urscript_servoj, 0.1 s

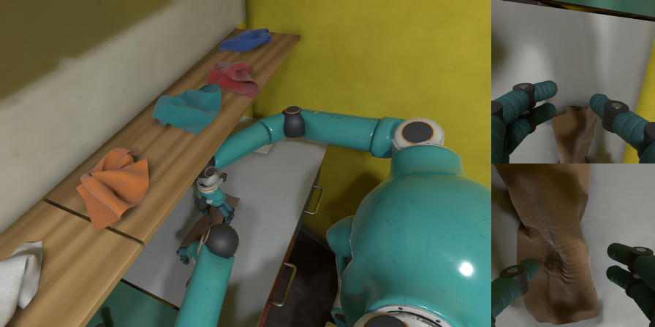R joints 93 32 -67 76 81 -90 -116, 538 -30 878, 0 1 -100, -100 3 0, 62, tips 0 -40 146, 12 39 147, -12 39 147. L joints 75 59 -56 125 -127 91 78, 496 154 920, 48 0 -87, 87 0 48, 30, tips 0 24 145, 12 -22 146, -12 -23 146. Torso joints 452. Base. Camera 173 393 1659, 34 -61 -71, -91 -42 -7
servoj([1.6172, 0.5563, -1.1747, 1.3188, 1.4166, -1.5709, -2.0323]) # right
rq_move(129) # right
set_thumb([0.000, -0.040, 0.146]) # right
set_index([0.012, 0.039, 0.147]) # right
set_middle([-0.012, 0.039, 0.147]) # right
servoj([1.3109, 1.0254, -0.9710, 2.1755, -2.2147, 1.5826, 1.3583]) # left
rq_move(195) # left
set_thumb([0.000, 0.024, 0.145]) # left
set_index([0.012, -0.022, 0.146]) # left
set_middle([-0.012, -0.023, 0.146]) # left
set_torso([0.452])
set_base([0.000, 0.000, 0.0000])

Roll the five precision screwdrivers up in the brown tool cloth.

servoj([1.6277, 0.5244, -1.1747, 1.2507, 1.4269, -1.5750, -2.0711]) # right
rq_move(176) # right
set_thumb([0.000, -0.028, 0.146]) # right
set_index([0.012, 0.027, 0.147]) # right
set_middle([-0.012, 0.026, 0.147]) # right
rq_move(194) # left
set_thumb([0.000, 0.023, 0.146]) # left
set_index([0.012, -0.023, 0.146]) # left
set_middle([-0.012, -0.024, 0.146]) # left
set_base([0.000, 0.000, 0.0002])
